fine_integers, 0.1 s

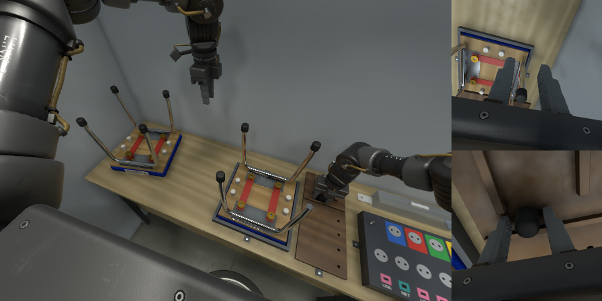R 585 -251 29, 0 0 -100, -5 -100 0, 40. L 601 250 410, 0 -1 -100, 100 -2 0, 29. Base. Camera 123 25 753, 61 21 -76, 32 -95 0
58512,-25057,2944,31359,-858,27,4000,60113,24953,40986,22348,21994,-65,2927,0,0,0

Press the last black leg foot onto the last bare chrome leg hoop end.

58566,-25116,3041,31382,-870,10,348,60097,24937,40998,22348,21993,-67,2927,-1,0,0
